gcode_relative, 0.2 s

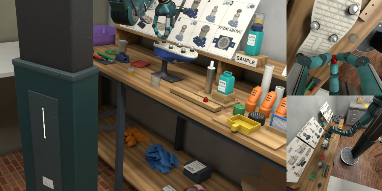R 556 -11 214, -1 0 -100, -96 28 1, 14, tips 0 -16 152, 13 7 152, -13 8 152. Base. Camera -752 -641 504, 81 44 -38, 50 -86 6

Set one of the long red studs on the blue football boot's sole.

G91 G1 X29.6 Y30.2 Z-1.1 A0.0 B-0.2 C6.1 S0.0
